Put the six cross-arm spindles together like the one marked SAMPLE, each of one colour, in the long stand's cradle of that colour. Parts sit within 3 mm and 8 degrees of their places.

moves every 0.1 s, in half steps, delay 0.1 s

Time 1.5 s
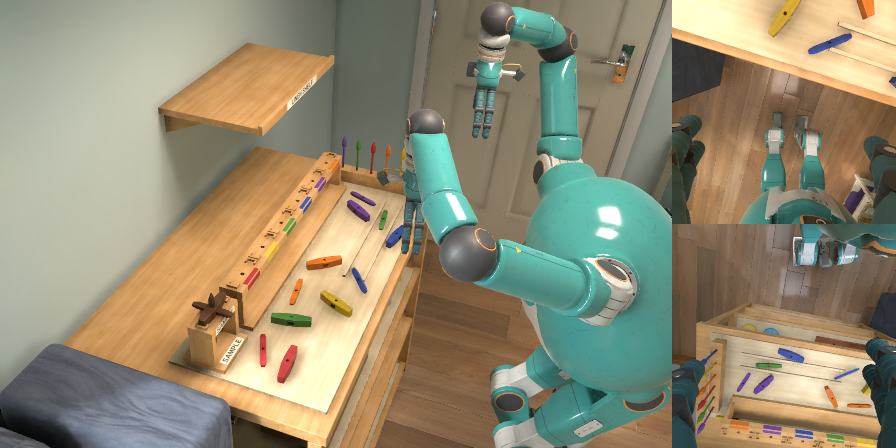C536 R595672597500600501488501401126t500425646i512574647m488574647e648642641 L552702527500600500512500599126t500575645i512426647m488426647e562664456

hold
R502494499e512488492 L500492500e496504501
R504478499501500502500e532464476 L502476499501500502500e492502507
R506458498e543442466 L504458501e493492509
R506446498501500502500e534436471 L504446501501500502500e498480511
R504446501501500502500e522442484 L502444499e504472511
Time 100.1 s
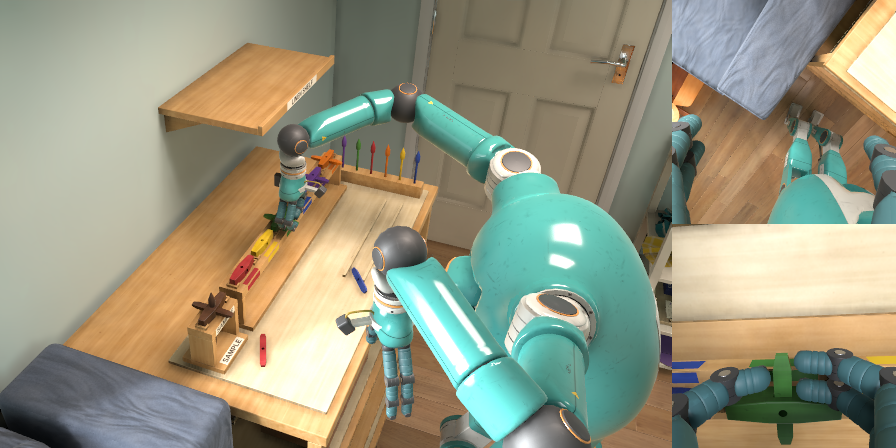C536 R486735572500600505466505406019t500481629i512516630m488517630e552668604 L529694419500600500478500598126t500575645i512426647m488426647e565653356

hold
hold
R502496499
R508488497500498500500
R511482494500480500500
R514482491499454498500
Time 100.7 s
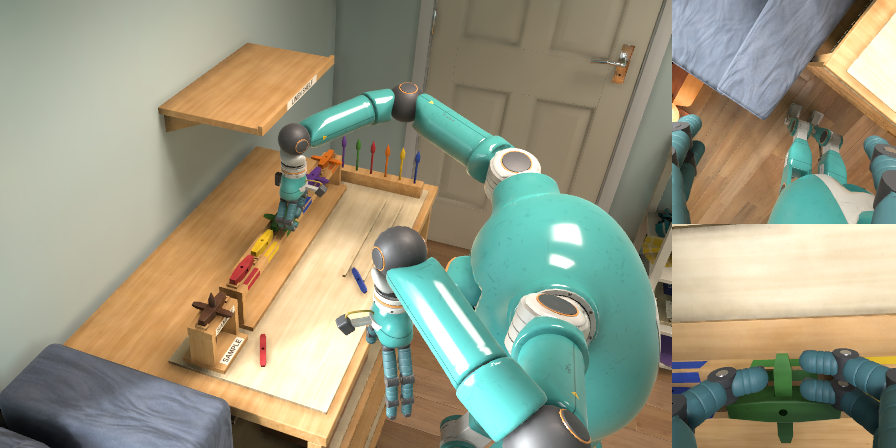C536 R487734572500600505466505406022t500480629i512519631m488519631e552667605 L528694419500600500478500598126t500575645i512426647m488426647e565653356

R518484485499432496500
R522486478499418496500e508490504
R526492470501412496500e504490501
R527498461501412496500e499496498
R527504457499412496500e497502499
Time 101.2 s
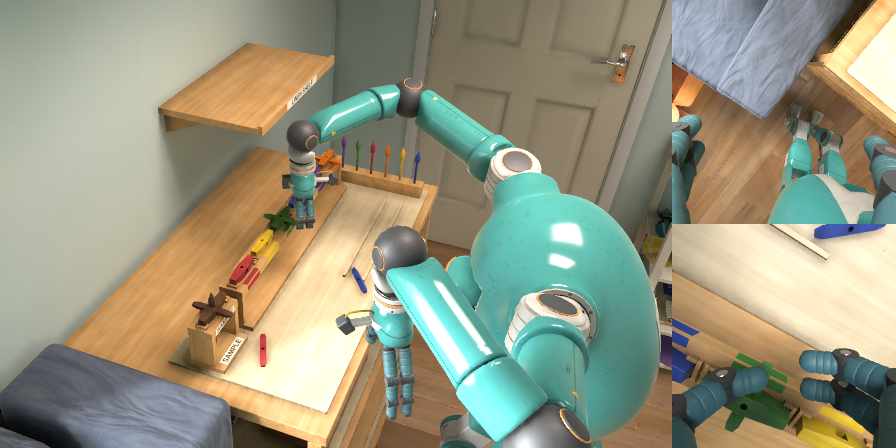C536 R492730567500600505529505404022t500480629i512519631m488519631e554665606 L529694419500600500478500598126t500575645i512426647m488426647e565653356

R526508453499412496500e495504498
R524510447499412496500
R523512443499410496500
R520516442499412496500
R517518439499412496500
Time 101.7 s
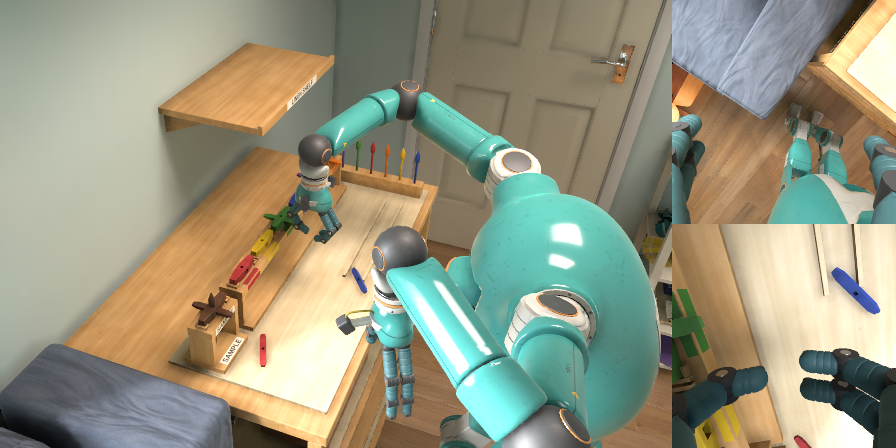C536 R499732553500600504591502458022t500480629i512519631m488519631e552666604 L529694419500600500478500598126t500575645i512426647m488426647e565653356

R514520436497412499500
R511522435497412499500e471510472
R507524434499412496500e466510463
R502524434499412498500
R498526433497412499500
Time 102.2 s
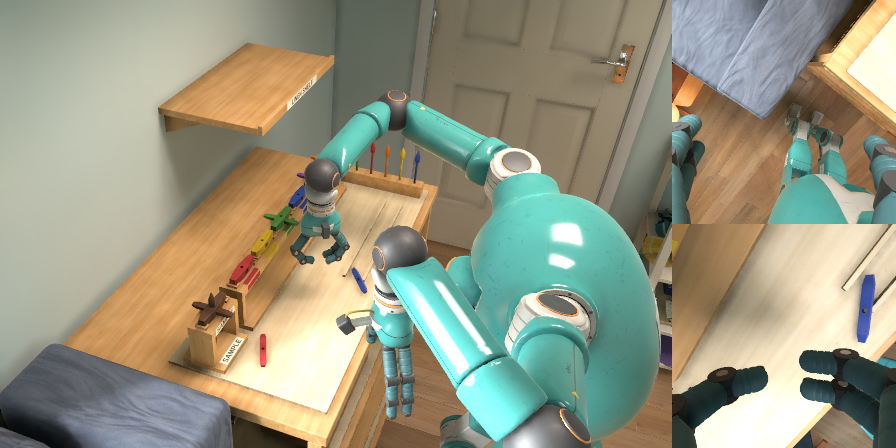C536 R503737536500600503592499539022t500480629i512519631m488519631e543670596 L529694419500600500478500598126t500575645i512426647m488426647e565653356

R494526432497410499500
R487526432499410498500
R483526434499412498500
R478526436497412499500e470516443
R472526438497412499500
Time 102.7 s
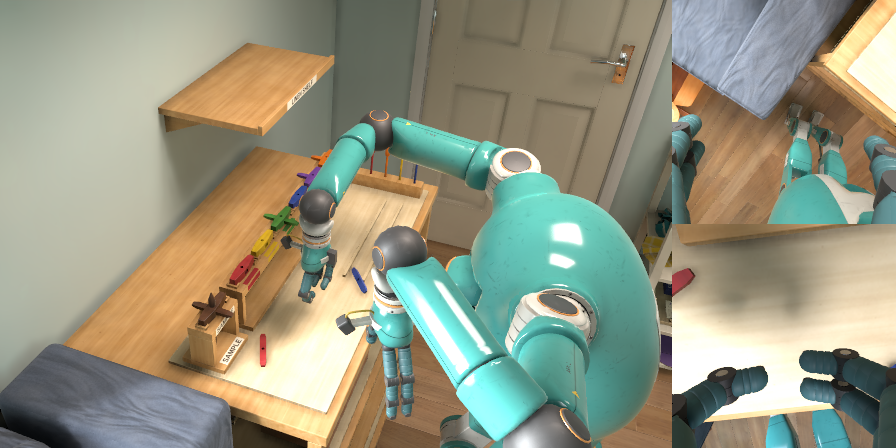C536 R500745517500600503532497595022t500480629i512519631m488519631e533677582 L529694419500600500478500598126t500575645i512426647m488426647e565653356

R468524439498412501500
R465526440498412501500
R461524442498410501500
R456522445498410501500
R451520449498412501500
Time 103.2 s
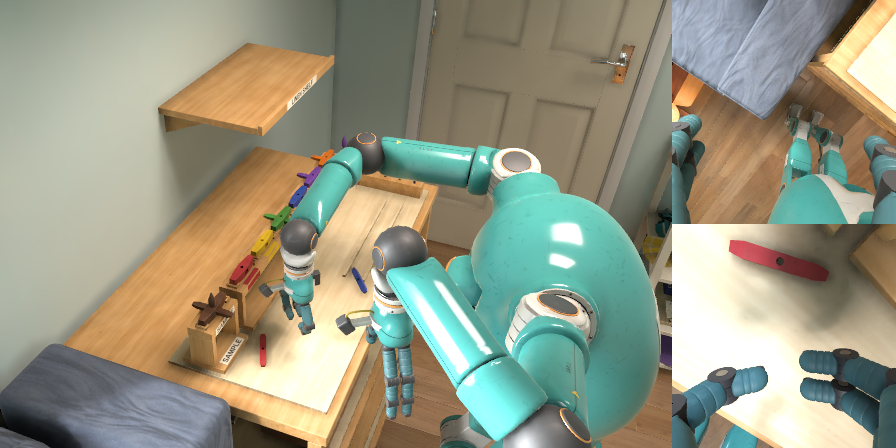C536 R490752499500600502444499583022t500480629i512519631m488519631e526683561 L529694419500600500478500598126t500575645i512426647m488426647e565653356

R450520454496412501500
R450520458496410501500
R450518465499410503500
R459514474499420503500
R476510485499440503500
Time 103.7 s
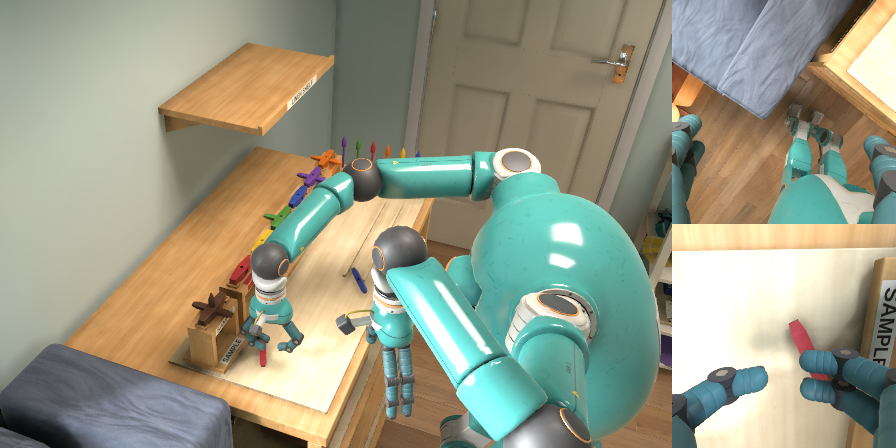C536 R477758487501600500401500515022t500480629i512519631m488519631e524688542 L529694419500600500478500598126t500575645i512426647m488426647e565653356

R490506495499462503500
hold
hold
R500500500500500500500
hold
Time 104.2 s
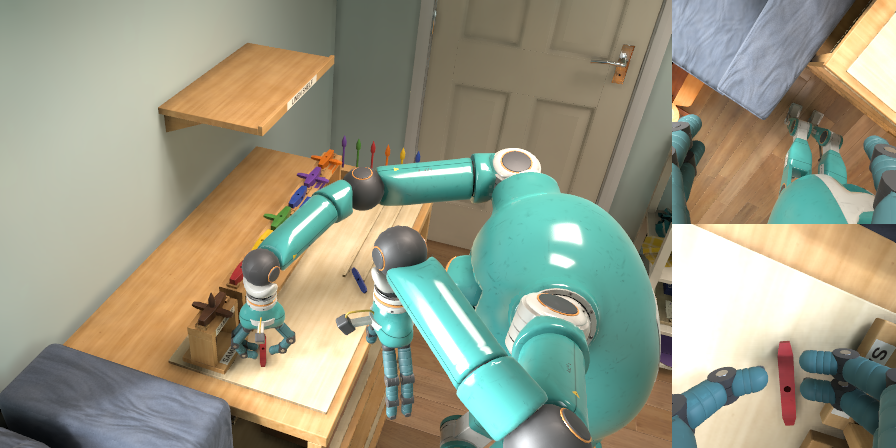C536 R474759486500600500400500492022t500480629i512519631m488519631e525689541 L529694419500600500478500598126t500575645i512426647m488426647e565653356

hold
R499512498
R499526496
R499532496500498500500
R497528499t500506500i500496500m500496500
R498518501500500500500i500495500m500495500
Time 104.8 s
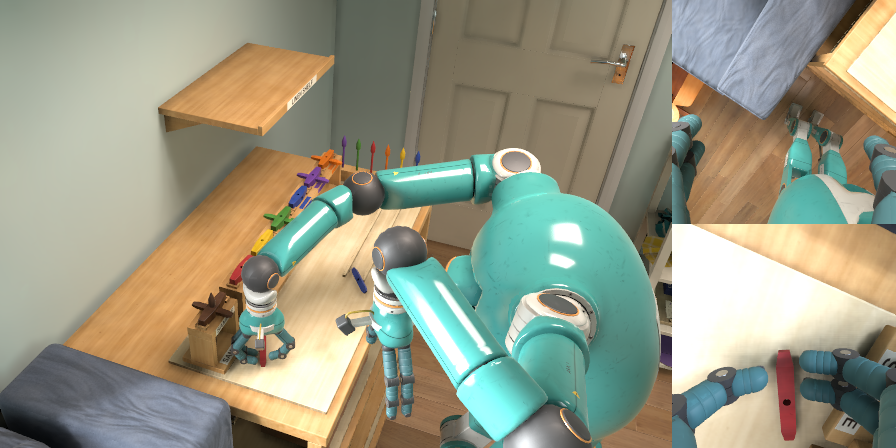C536 R474764486500600500400500491022t500480629i512519631m488519631e525692539 L529694419500600500478500598126t500575645i512426647m488426647e565653356

R500508500t500506500i500495500m500495500
Ri500495500m500495500
Rt500502500i500495500m500495500
Rt500498500i500499500m500500501
Rt500502497i500497498m500497498
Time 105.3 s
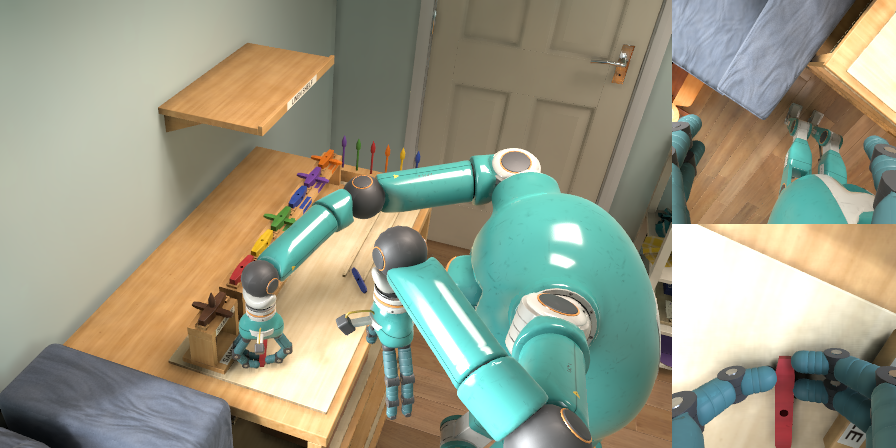C536 R474765486500600500400500491010t500486630i512513631m488513631e525692539 L529694419500600500478500598126t500575645i512426647m488426647e565653356

Rt500508495i500494496m500494496
R502494499500502500500t500512493i500492495m500491495
R502484499500508500500t500510494
R506476500500532500500t500511494i500491496m500490496
R513474502499558498500
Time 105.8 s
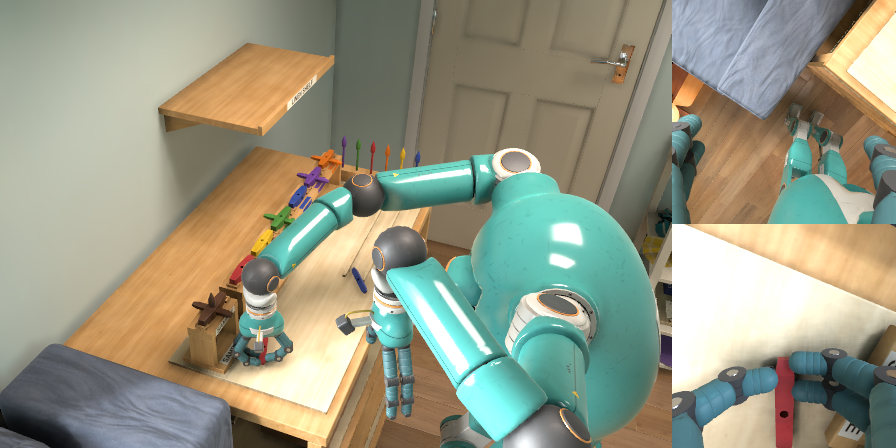C536 R474763486500600500400500497008t500487628i512512629m488513630e525692539 L529694419500600500478500598126t500575645i512426647m488426647e565653356

R522472503499576498500
R528468503501584497500
R533468503502588499500
R535468505500588500500
R536470507499588498500
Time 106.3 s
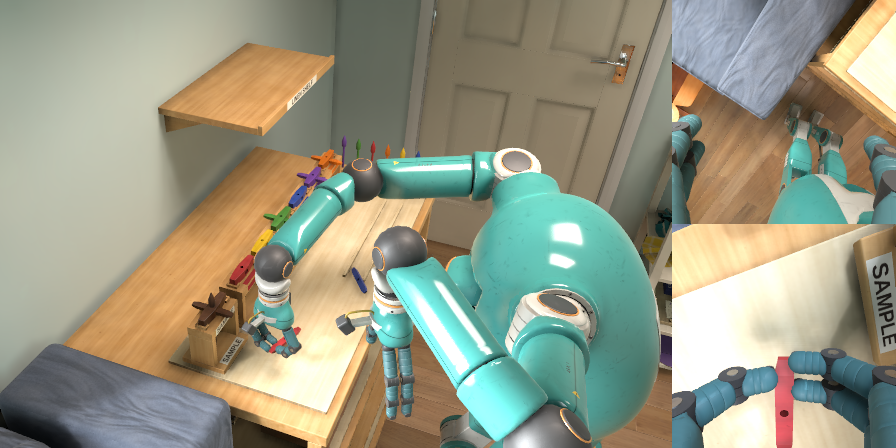C536 R482755486500600500424500565008t500487629i512511630m488512630e524686546 L529694419500600500478500598126t500575645i512426647m488426647e565653356

R535470509501590497500
R533472510501590497500
R531474510499588498500
R530476513499588498500
R528476514501590497500
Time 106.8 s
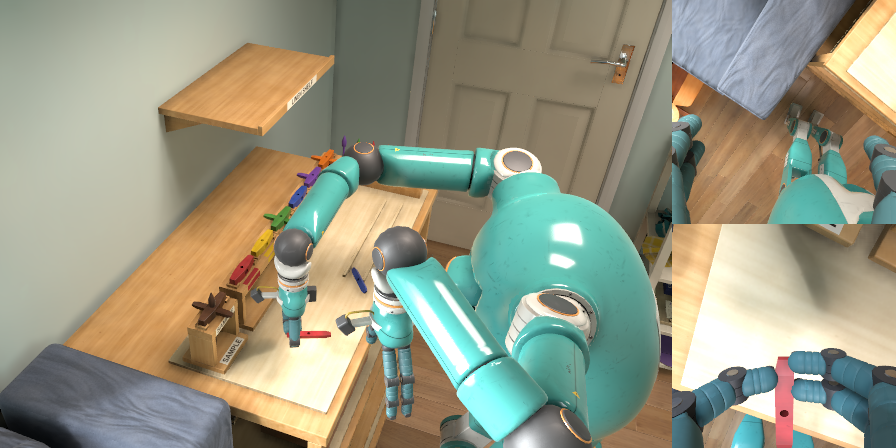C536 R491747489500600499505501600008t500487629i512511630m488512630e525680556 L529694419500600500478500598126t500575645i512426647m488426647e565653356

R524476515501590497500
R520478516502590499500e504476524
R517480519502590499500e504476524
R514482521501588497500e506482523
R511482519499588498500
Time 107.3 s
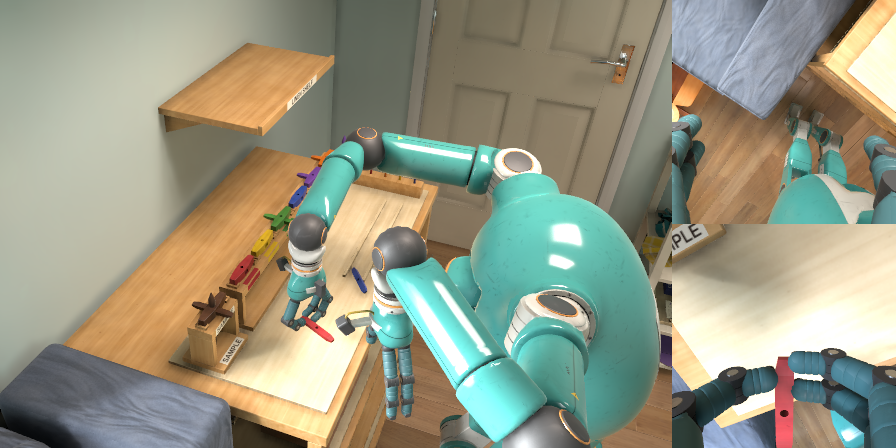C536 R497741494500600500573500569008t500487629i512511630m488512630e526676561 L529694419500600500478500598126t500575645i512426647m488426647e565654356

R509482520500588500500
R505486521502588499500
R500486523501588497500
R498488526501588497500
R497490527500588500500
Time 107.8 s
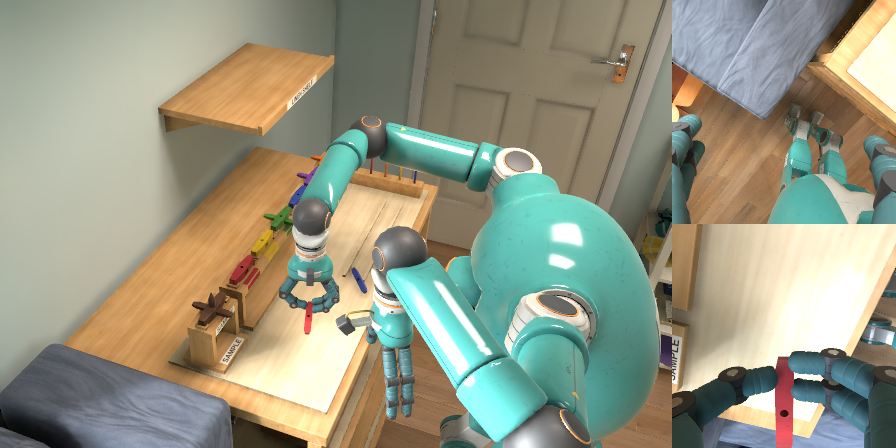C536 R498737500500600500600500493008t500487629i512511630m488512630e528672567 L529694419500600500478500598126t500575645i512426647m488426647e565653356

R490490527500588500500
R486492528499588498500
R485494529501588497500
R482494527502588499500
R476494529502588499500
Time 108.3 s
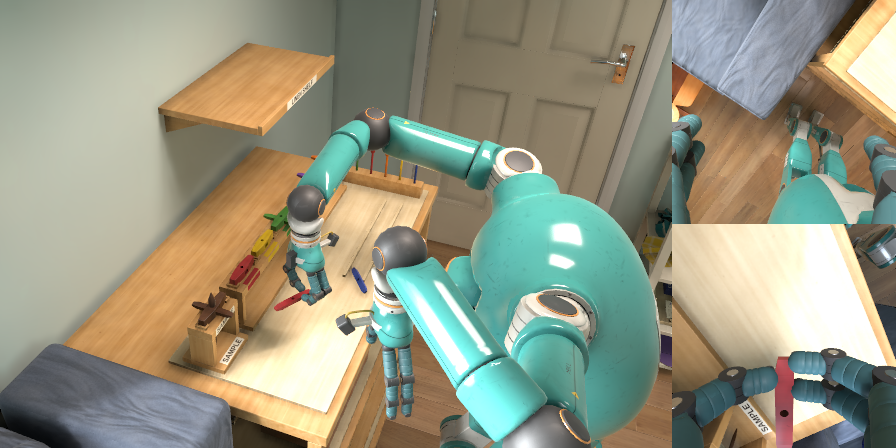C536 R495735507501600500562500421008t500487629i512511630m488512630e530669573 L529694419500600500478500598126t500575645i512426647m488426647e565653356

R474496530500588500500
R470500529500588500500
R469500526500584500500
R473500520500568500500
R481500513500546500500
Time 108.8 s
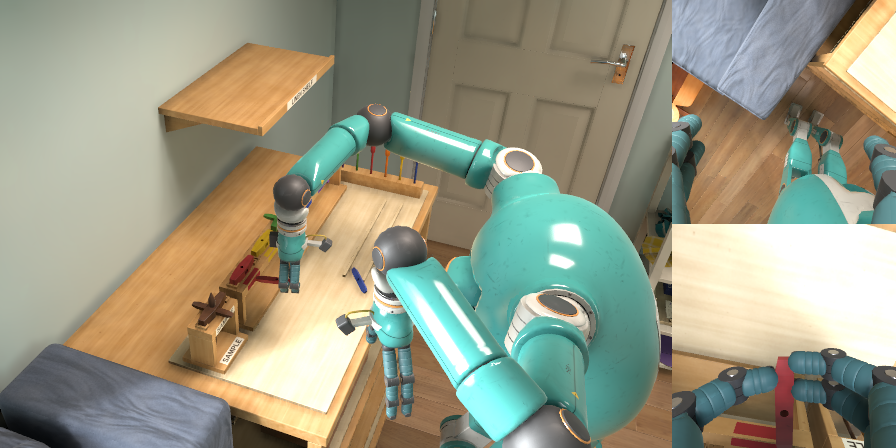C536 R487734515500600500486500401008t500487629i512511630m488512630e531668575 L529694419500600500478500598126t500575645i512426647m488426647e565653356

R491500505500524500500m500490494
hold
hold
R492510503503500501500
R483518506504500501500e496500489
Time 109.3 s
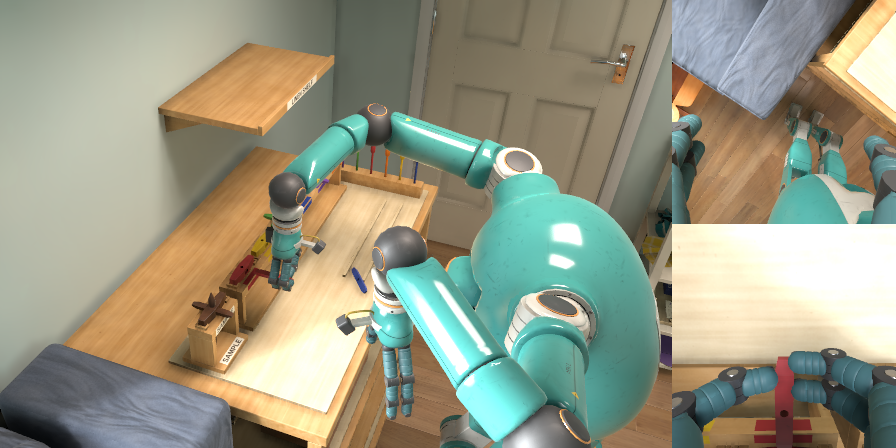C536 R485734516500600500471500404008t500487629i512511630m488512630e531668575 L529694419500600500478500598126t500575645i512426647m488426647e565653356

R477514508503500501500
R474502511
R472500512
R466500512
R458500514
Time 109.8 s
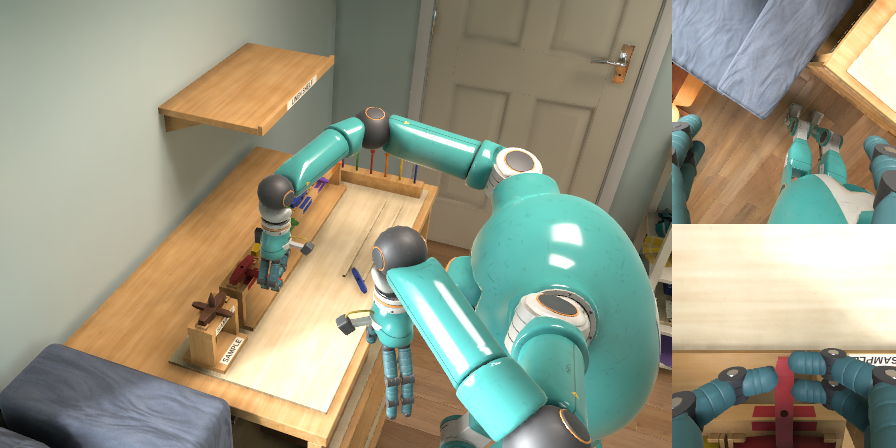C536 R479736519499600501470501404008t500487629i512511630m488512630e530669573 L529694419500600500478500598126t500575645i512426647m488426647e565653356

R453500516
R457500515
R464500512
R481500507
hold
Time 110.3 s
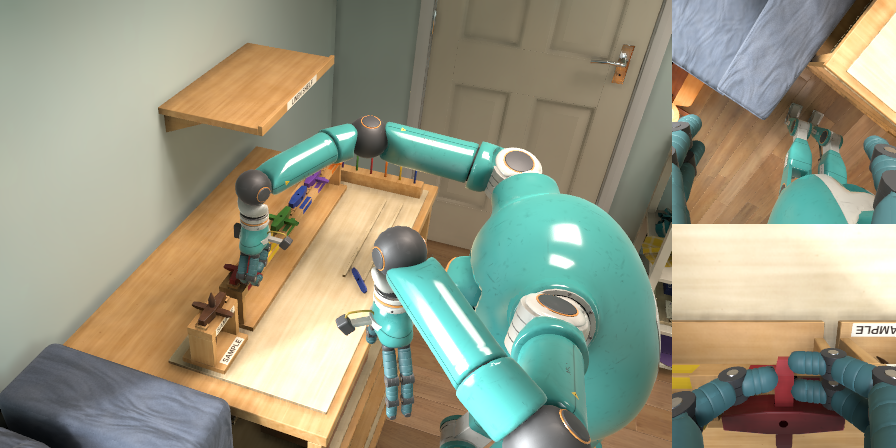C536 R468737523500600501470501405008t500487629i512511630m488512630e528671567 L529694419500600500478500598126t500575645i512426647m488426647e565653356

hold
Rt500508496i500493497m500492496
Rt500503499i500498499m500497499
Rt500499500i500501500m500501500
Rt500498500i500502500m500502500
Rt500497500i500503500m500503500
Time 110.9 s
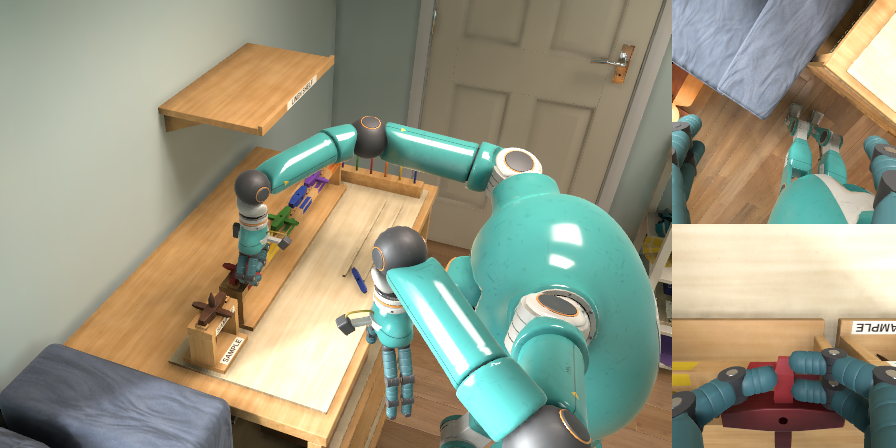C536 R468737523499600502470501404009t500486629i512512631m488513630e528671567 L529694419500600500478500598126t500575645i512426647m488426647e565653356

Rt500496500i500504500m500504500
Rt500495500i500505500m500505500
Ri500504500
Rt500498500i500503500m500502500
hold
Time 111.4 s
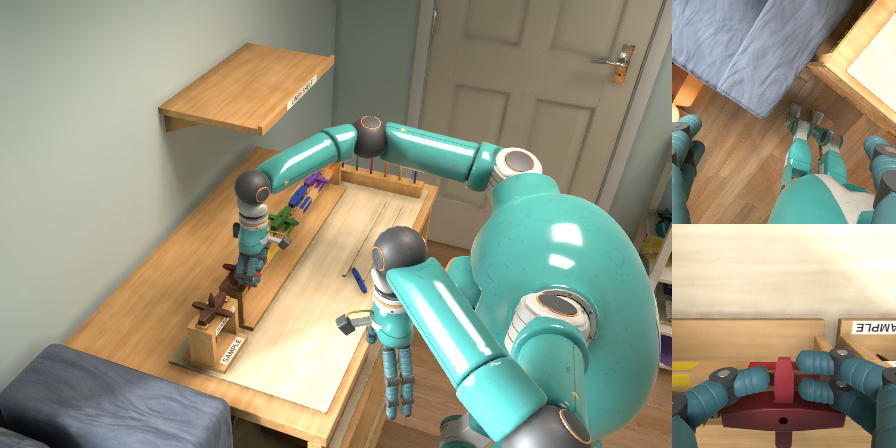C536 R468737523499600502470501404020t500480629i512517631m488518630e528671567 L529694419500600500478500598126t500575645i512426647m488426647e565653356

R500498500t500497500i500504500m500503500
R504492499t500496500i500504500m500504500
R508484497500494500500
R512482498500472500500i500502500
R517482500500446500500
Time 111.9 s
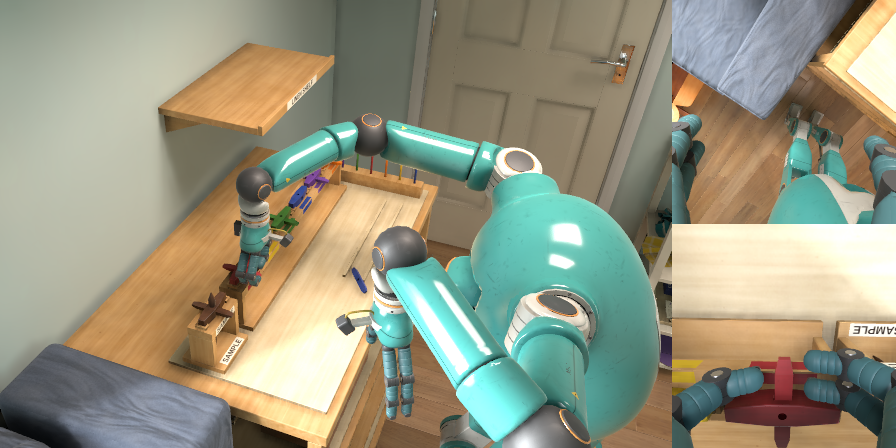C536 R469734522499600502475501403029t500476629i512522631m488522630e528670567 L529694419500600500478500598126t500575645i512426647m488426647e565653356

R523480507500428500500
R529478509499418498500
R531478510501414497500
R534482514502412499500
R537486515500412500500
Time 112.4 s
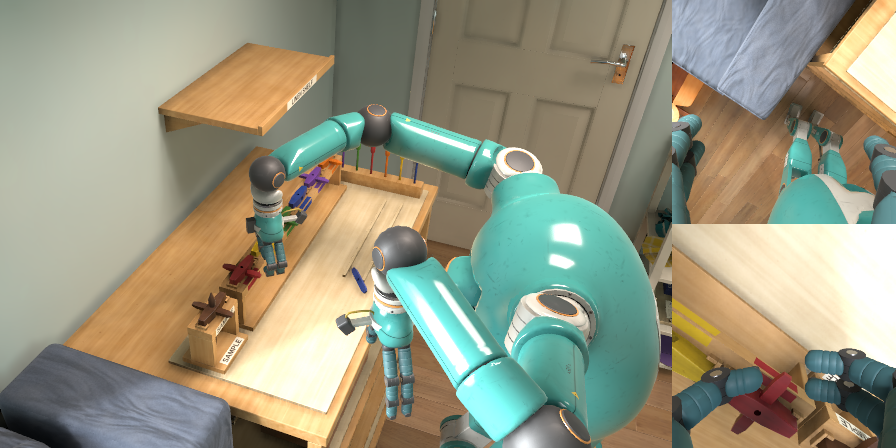C536 R476729524499600502545502411030t500476629i512523631m488523630e531668574 L529694419500600500478500598126t500575645i512426647m488426647e565653356

R538490517499414498500
R538494517499414498500
R539496516500414500500
R540498518500414500500
R540502518501412497500e523496535
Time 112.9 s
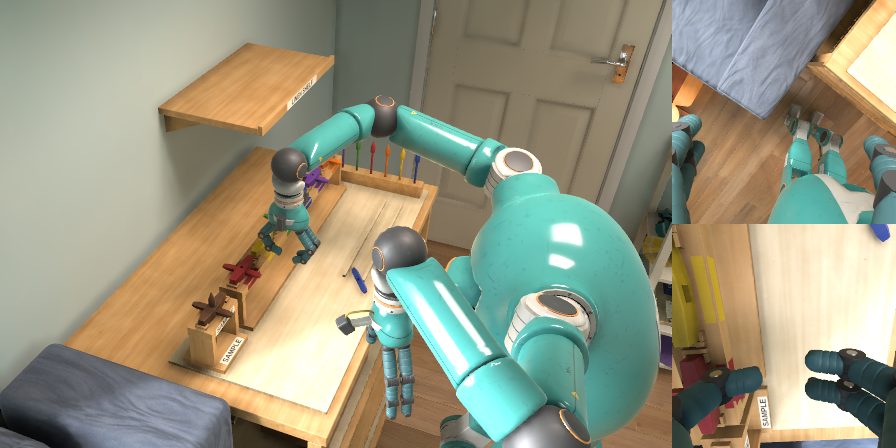C536 R486726529499600501596501472030t500476629i512523631m488523630e535667584 L528694419500600500478500598126t500575645i512426647m488426647e565653356

R540506518501412497500
R540508518500412500500
R543510519500414500500
R543512519499414498500
R541516520499414498500
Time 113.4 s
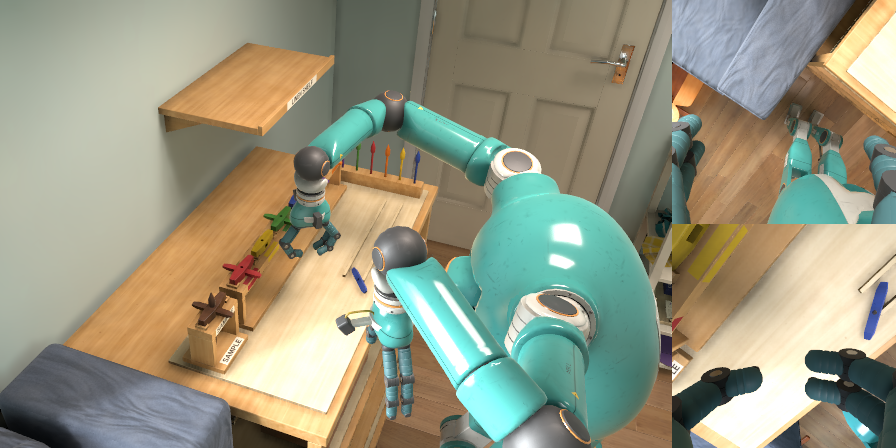C536 R499729534499600501581500558030t500476629i512523631m488523630e543668595 L529694419500600500478500598126t500575645i512426647m488426647e565653356

R541520520500414500500
R540522518500412500500e525506529
R541526520500412500500e527504529
R541528520499414498500
R542530517499414498500
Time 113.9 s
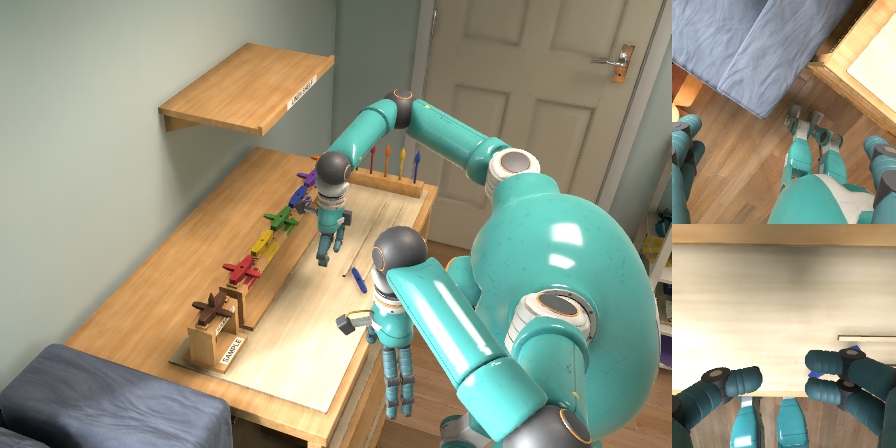C536 R509734539499600501520499598030t500476629i512523631m488523630e548670601 L529694419500600500478500598126t500575645i512426647m488426647e565653356

R539532516500414500500
R538536519500412500500
R538538519500412500500
R538540517500414500500e524510521
R537542515500414500500e521508518
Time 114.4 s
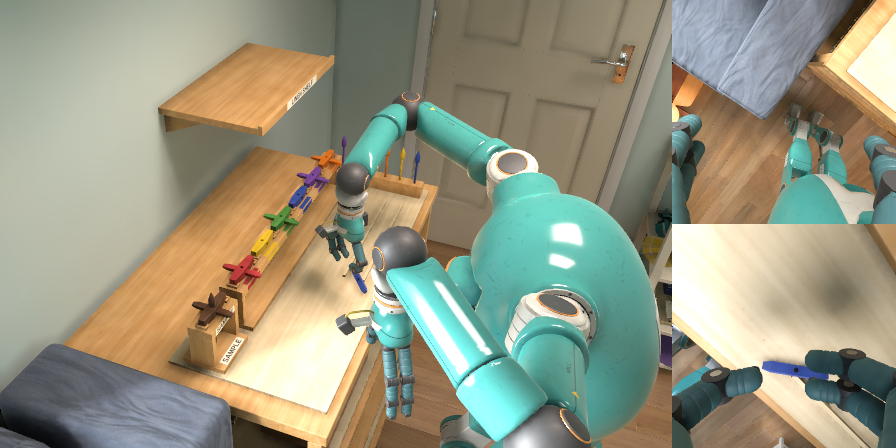C536 R520744544499600501442499581030t500476629i512523631m488523630e555675608 L529694419500600500478500598126t500575645i512426647m488426647e565653356

R534544514499414498500e518512515
R531546515499414498500
R525544512498418501500
R517536507498436501500
R508522504500456500500
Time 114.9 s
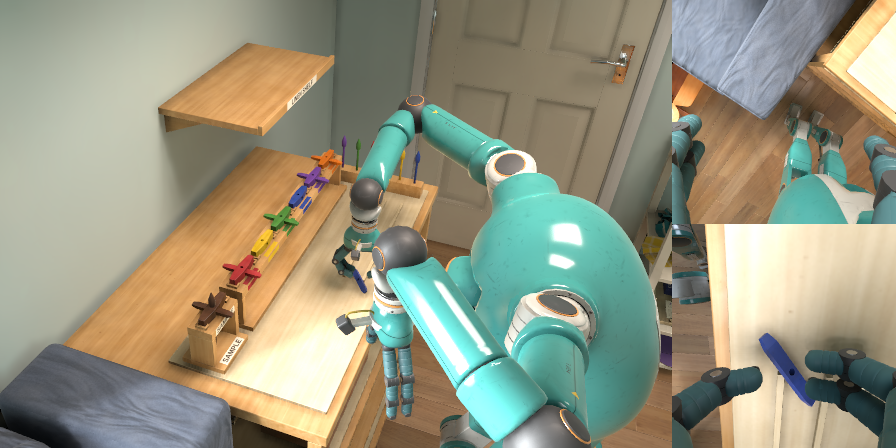C536 R528756547500600500401500517030t500476629i512523631m488523630e560679612 L529694419500600500478500598126t500575645i512426647m488426647e565653356

R503510501500478500500
R501504502500492500500
hold
R500500500
R500502500
R497510499
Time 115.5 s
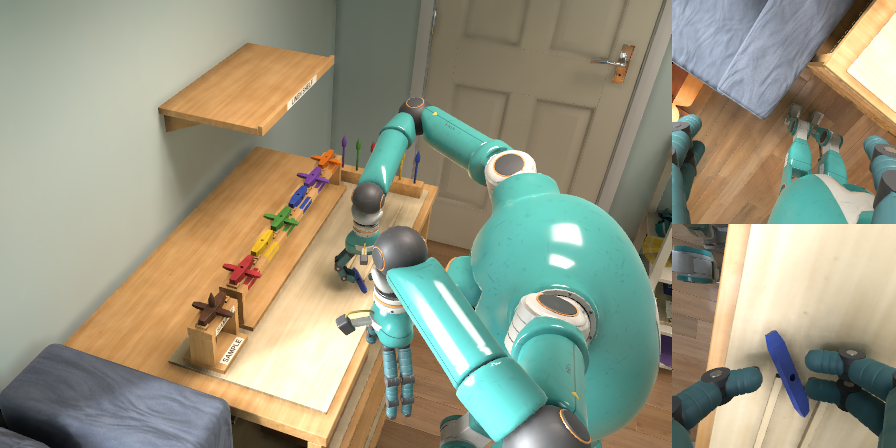C536 R529758548500600500400500502030t500476629i512523631m488523630e561680613 L529694419500600500478500598126t500575645i512426647m488426647e565653356

R497520499
R498524501
R497522499
R492514496500506500500
R483504495500512500500
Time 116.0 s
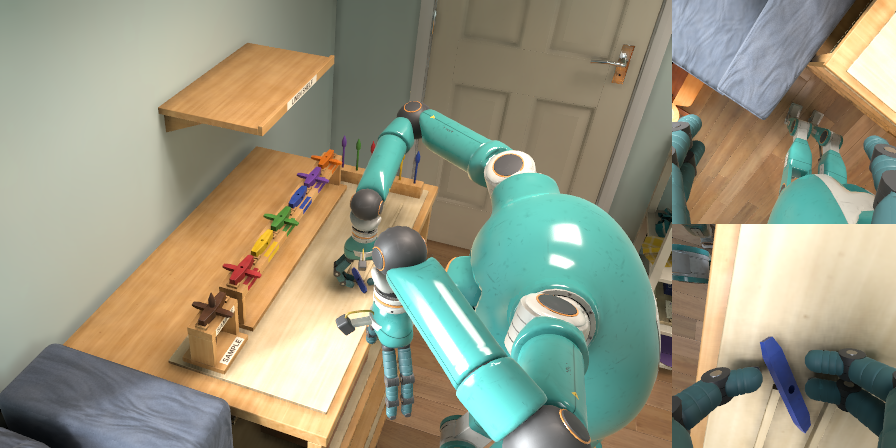C536 R528763548500600500400500502030t500476629i512523631m488523630e560683612 L529694419500600500478500598126t500575645i512426647m488426647e565653356

R477500493500518500500
R475500494500522500500
R476500498500522500500
R480500498500518500500e491496493
R496498495500510500500
